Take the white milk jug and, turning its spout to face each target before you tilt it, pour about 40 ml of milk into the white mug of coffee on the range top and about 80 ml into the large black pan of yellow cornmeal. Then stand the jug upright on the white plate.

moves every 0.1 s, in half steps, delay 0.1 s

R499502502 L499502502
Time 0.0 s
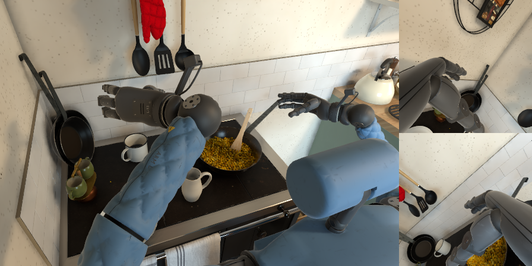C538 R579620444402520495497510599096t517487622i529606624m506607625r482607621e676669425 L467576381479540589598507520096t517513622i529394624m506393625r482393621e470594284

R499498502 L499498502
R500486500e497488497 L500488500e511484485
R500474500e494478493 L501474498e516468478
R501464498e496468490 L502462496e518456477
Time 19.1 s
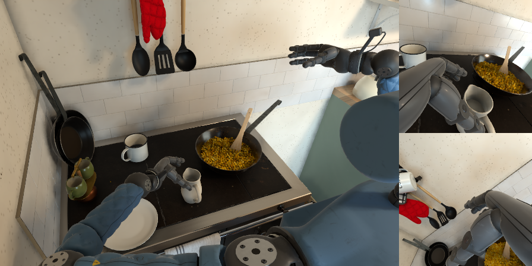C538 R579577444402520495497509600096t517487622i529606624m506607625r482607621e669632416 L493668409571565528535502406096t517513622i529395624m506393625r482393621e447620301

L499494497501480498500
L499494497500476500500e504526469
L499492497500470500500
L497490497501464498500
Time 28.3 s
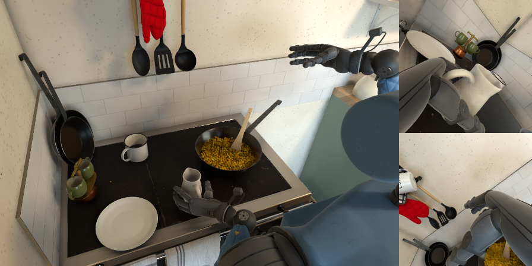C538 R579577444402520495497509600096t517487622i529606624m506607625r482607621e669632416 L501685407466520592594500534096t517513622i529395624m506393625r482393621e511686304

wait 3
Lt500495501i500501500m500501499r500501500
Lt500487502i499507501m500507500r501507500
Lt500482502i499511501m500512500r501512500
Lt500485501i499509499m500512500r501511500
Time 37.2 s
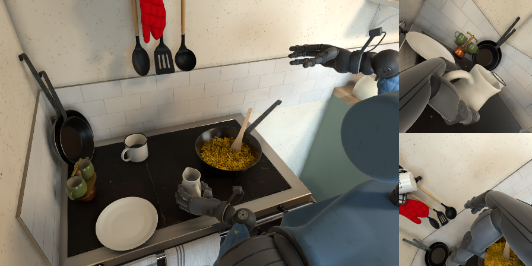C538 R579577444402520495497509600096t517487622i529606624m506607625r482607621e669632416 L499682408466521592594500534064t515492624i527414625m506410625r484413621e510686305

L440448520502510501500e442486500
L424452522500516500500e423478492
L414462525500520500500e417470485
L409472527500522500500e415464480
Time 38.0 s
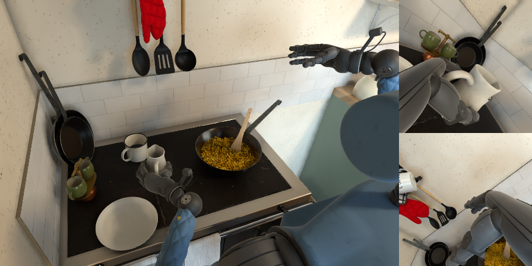C538 R579577444402520495497509600096t517487622i529606624m506607625r482607621e669632416 L467668419493520598600500507064t515492624i527415625m506410625r484413621e481674302

L407496537500520500500e460468498
L409496542500516500500e469474513
L416500545498512499500
L438506546492506499500t505463492i499518498m499513498
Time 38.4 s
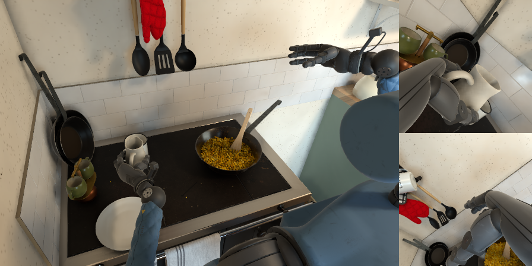C538 R579577444402520495497509600096t517487622i529606624m506607625r482607621e669632416 L445666428508520598600499492064t515492624i527415625m506410625r484413621e471666305

L461510542485500500500
L481510529478498502500
L495508517469500502500
L499508513464500502500e468456519
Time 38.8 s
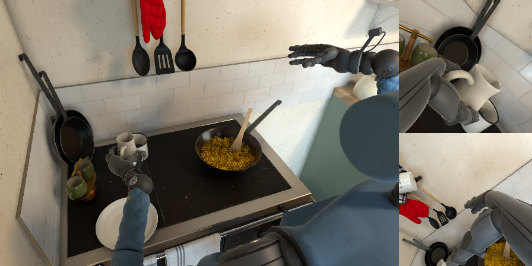C538 R579577444402520495497509600096t517487622i529606624m506607625r482607621e669632416 L440669435509536593600498491064t516492623i527415625m506410624r484413621e466659312

L498506514465500501500e474460526
L500506515467500501500e483466530
L501506513467500501500e489470532
L499506513465500501500e494472536
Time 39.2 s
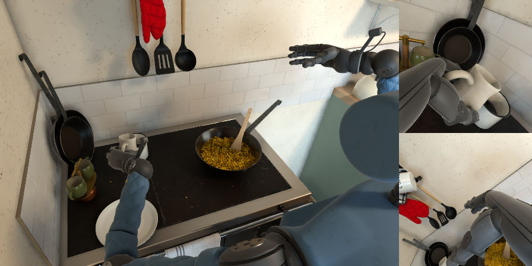C538 R579577444402520495497509600096t517487622i529606624m506607625r482607621e669632416 L440671437508559581600497492064t516492623i527414625m506410624r484413621e462651320

L500506515465500501500e498474540
L500502515469500502500t505463493e500476541
R501502503 L501500513471500503500e502478538
L500498511478500502500e503482529
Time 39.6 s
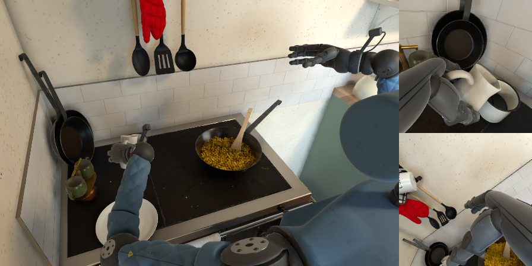C538 R579577444402520495497509600096t517487622i529606624m506607625r482607621e669632416 L441672439507577564600496493064t517492624i527414625m506410624r484414621e463646330

L499496508485500500500e502486520
L498500504491500501500t503459491i498523497m500515498r500505500e499492508
hold
L499500502
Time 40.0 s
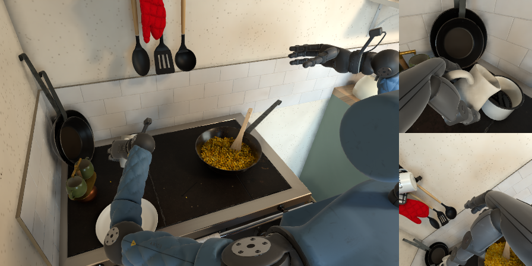C538 R579577444402520495497509600096t517487622i529606624m506607625r482607621e669632416 L441673439507581558600496493064t516492624i527415625m506410624r484414621e464645333

hold
hold
hold
hold
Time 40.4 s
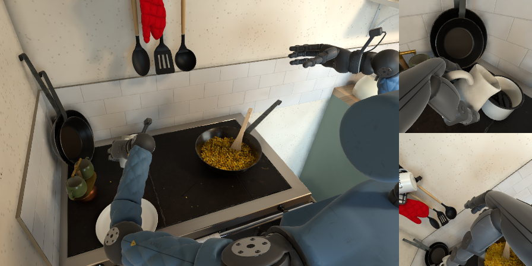C538 R579577444402520495497509600096t517487622i529606624m506607625r482607621e670632416 L441672440507581558600496493064t516492624i527415625m506410624r484414621e464645333

hold
hold
hold
hold
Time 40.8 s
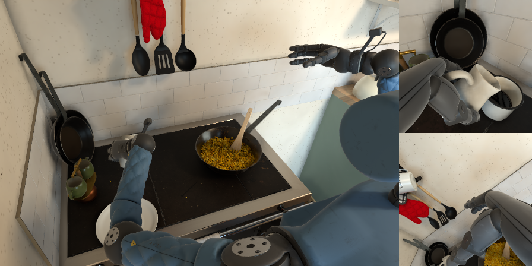C538 R579577444402520495497509600096t517487622i529606624m506607625r482607621e669632416 L441672440507581558600496493064t516492624i527415625m506410624r484414621e464645333

hold
hold
hold
hold
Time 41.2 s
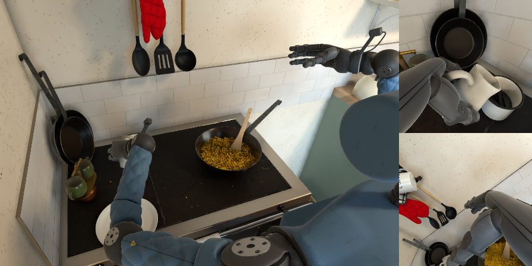C538 R579577444402520495497509600096t517487622i529606624m506607625r482607621e669632416 L441672440507581558600496493064t516492624i527415625m506410624r484414621e464645333

L501496509486500498500
L502492516470500498500
L504488517468500500500
L502492512472500499500
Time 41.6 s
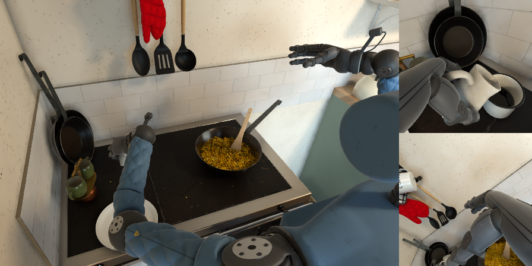C538 R579577444402520495497509600096t517487622i529606624m506607625r482607621e669632416 L441671441508590544600494494064t516492623i527415625m506410624r484414621e466640342

L500494506478500500500
L500496506482500501500
L501496507486500503500
L500496506488500502500
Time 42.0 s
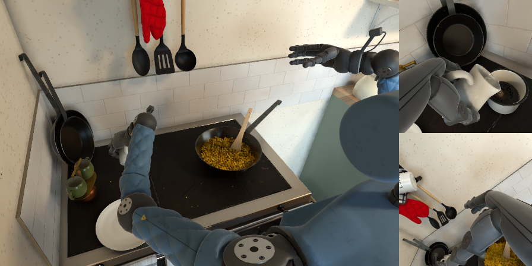C538 R579577444402520495497509600096t517487622i529606624m506607625r482607621e669632416 L441670442507595531600494495064t516492624i527415625m506410624r484414621e470636349

L498498504491500501500
hold
L501500503498502499500
L500500504498502499500
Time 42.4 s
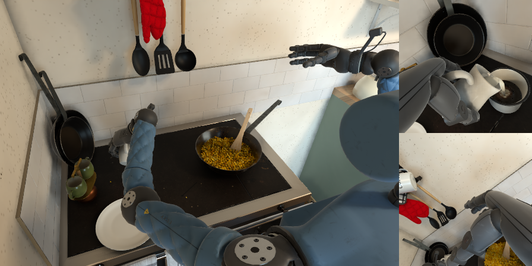C538 R579577444402520495497509600096t517487622i529606624m506607625r482607621e669632416 L441670442507596527600494494064t516492624i527415625m506410624r484414621e471634350

hold
hold
L499500502498498499500
hold
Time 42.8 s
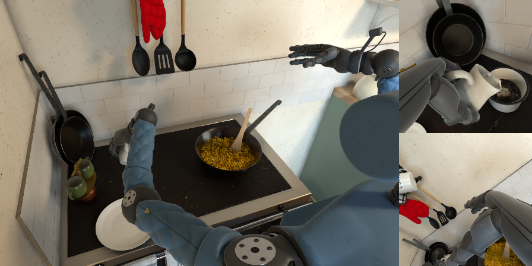C538 R579577444402520495497509600096t517487622i529606624m506607625r482607621e670632416 L441670442507596526600494494064t516492624i527415625m506410624r484414621e471634351

hold
hold
hold
hold
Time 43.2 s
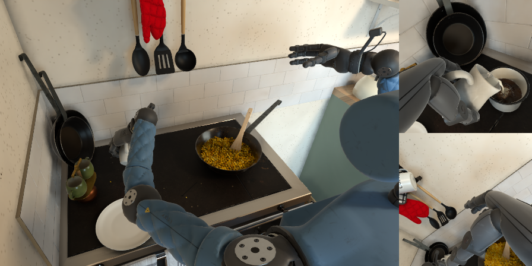C538 R579577444402520495497509600096t517487622i529606624m506607625r482607621e670632416 L441670442508596526600494495064t516492624i527415625m506410624r484414621e471634351

hold
L497500501497502501500
hold
L498498504497500501500
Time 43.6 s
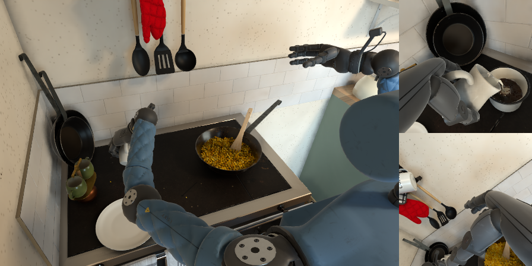C538 R579577444402520495497509600096t517487622i529606624m506607625r482607621e669632416 L441670442507597525600494494064t516492624i527415625m506410624r484414621e471634351

L498498504497500501500
hold
L499500502497500501500
hold
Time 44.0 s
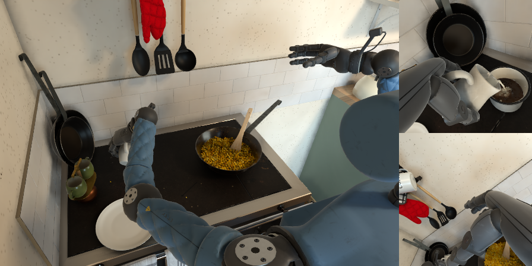C538 R579577444402520495497509600096t517487622i529606624m506607625r482607621e669632416 L441670442506597523600495494064t516492624i527415625m506410624r484414621e472633352

hold
hold
hold
hold
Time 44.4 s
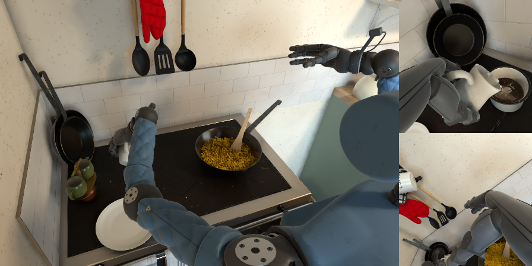C538 R579577444402520495497509600096t517487622i529606624m506607625r482607621e669632416 L441670442506597523600495494064t516492624i527415625m506410624r484414621e472633352

L500500504499500497500
hold
L500500504498500499500
hold
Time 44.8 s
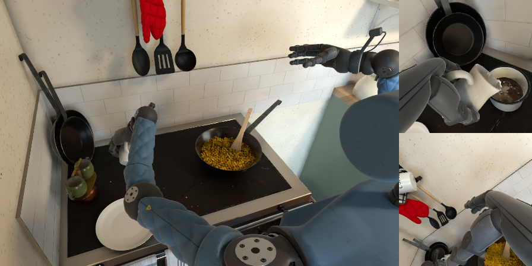C538 R579577444402520495497509600096t517487622i529606624m506607625r482607621e669632416 L441670442507597522600494494064t516492624i527415625m506410624r484414621e472633353

hold
hold
hold
hold
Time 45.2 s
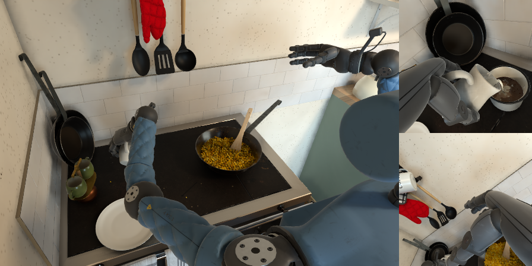C538 R579577444402520495497509600096t517487622i529606624m506607625r482607621e669632416 L441670442507597522600494494064t516492624i527415625m506410624r484414621e472632353

L500500500509500499500
L499502497520500500500
L496508494529500499500
L499510493533500499500
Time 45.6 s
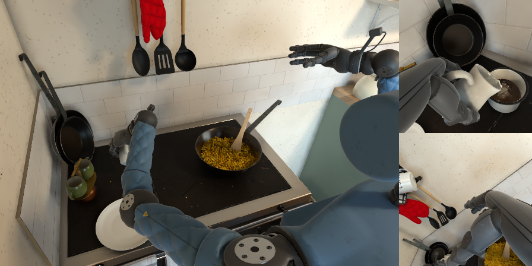C538 R579577444402520495497509600096t517487622i529606624m506607625r482607621e669632416 L441671442508593535600494494064t516492624i527415625m506410624r484414621e468637346

L499508491533500499500e470532436
L499506491531500498500e473524439
L498504495520500498500
hold
